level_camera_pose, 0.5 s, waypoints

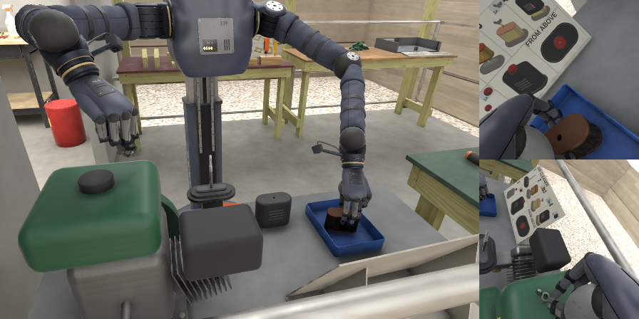R -210 266 517, 0 100 0, 86 0 -52, 0, tips 16 38 124, 17 52 125, 7 45 64, -10 43 57, -21 42 52. L 315 573 719, 1 100 0, 5 0 100, 37, tips 15 -20 124, 24 -72 125, 6 -72 125, -10 -43 56, -22 -42 51. Base. Camera 633, 1 48 88, 100 -2 0
R448567379500600500586500448000t500500500i500500500m500500500r500500500l500500500 L579643430501600500505500600037t500500500i500500500m500500500r500500500l500500500 B500500500

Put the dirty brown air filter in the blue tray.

R447566379t501505499i501495498 L579645430501600500505500600040t500502500i500498500m500498500
